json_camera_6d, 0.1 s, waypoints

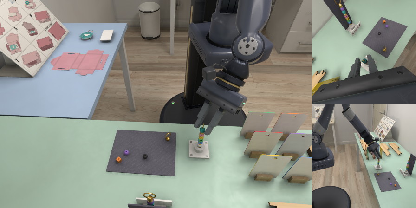R 127 62 557, -41 87 29, -70 -50 51, 23. Camera 566, -4 -69 -72
{"arm": {"position": [0.127, 0.062, 0.557], "rotation": [-0.590, -0.005, -0.807, -0.698, -0.499, 0.513], "gripper": 0.023}}

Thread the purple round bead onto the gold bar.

{"arm": {"position": [0.127, 0.058, 0.552], "rotation": [-0.591, 0.001, -0.807, -0.699, -0.501, 0.511], "gripper": 0.023}}
